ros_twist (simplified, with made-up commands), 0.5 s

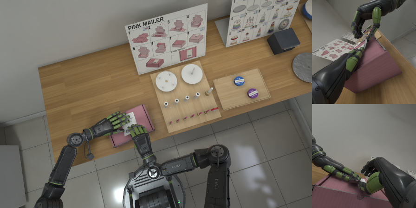R 498 -44 111, 78 29 -56, 61 -13 79, 27, tips 15 24 124, 21 68 125, 4 65 125, -13 65 121, -28 66 109. L 551 40 21, 8 -39 -92, -17 90 -40, 30, tips 55 -104 75, 27 -144 96, 5 -155 101, -18 -146 97, -39 -123 85. Base. Camera 386 -141 1050, 22 -6 -97, -30 -95 0

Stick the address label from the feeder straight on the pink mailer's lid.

right_twist: {linear: {x: -0.054, y: -0.010, z: 0.010}, angular: {x: 0.00, y: 0.00, z: 0.00}}
right_gripper: {position: 0.038}
right_thumb: {thumb_x: 0.000, thumb_y: -0.002, thumb_z: 0.000}
right_index: {index_x: 0.000, index_y: 0.002, index_z: 0.000}
right_middle: {middle_x: 0.000, middle_y: 0.006, middle_z: -0.001}
right_ring: {ring_x: 0.000, ring_y: 0.000, ring_z: 0.001}
right_little: {little_x: 0.000, little_y: -0.001, little_z: 0.000}
left_twist: {linear: {x: 0.001, y: 0.000, z: -0.001}, angular: {x: 0.00, y: 0.00, z: 0.00}}
left_gripper: {position: 0.016}
left_thumb: {thumb_x: 0.000, thumb_y: 0.000, thumb_z: 0.000}
left_index: {index_x: 0.000, index_y: 0.000, index_z: 0.000}
left_middle: {middle_x: 0.000, middle_y: 0.002, middle_z: 0.001}
left_ring: {ring_x: 0.001, ring_y: 0.004, ring_z: 0.003}
left_little: {little_x: 0.000, little_y: 0.000, little_z: 0.000}
cmd_vel: {linear: {x: 0.000, y: 0.000}, angular: {z: 0.000}}
